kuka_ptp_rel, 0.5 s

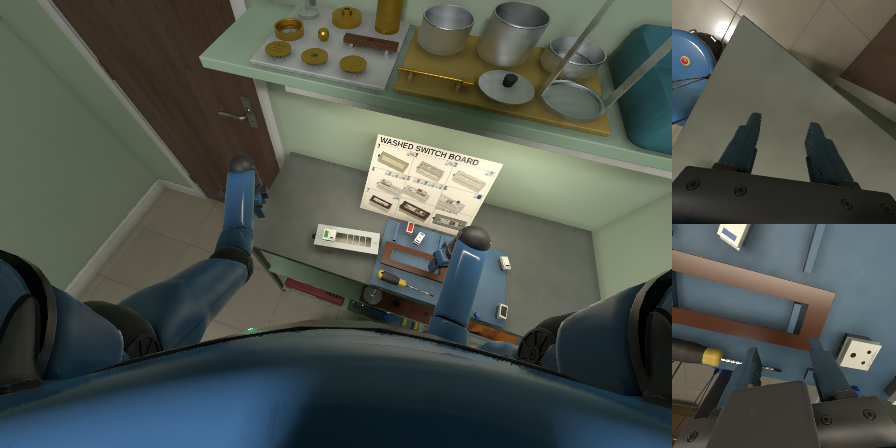R joints 23 -6 104 1 -98 -30, 375 -340 932, 1 1 -100, 12 -99 -1, 55. L joints 8 26 65 0 -91 -90, 585 288 942, 0 0 -100, 99 15 0, 50. Torso joints 845. Base. Camera 95 2 1752, 47 1 -88, 2 -100 0

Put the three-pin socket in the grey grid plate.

R: PTP_REL {A1 16.95, A2 3.92, A3 -5.84, A4 -0.12, A5 1.75, A6 2.78}
L: PTP_REL {A1 0.05, A2 0.04, A3 -0.09, A4 0.02, A5 0.05, A6 -0.05}
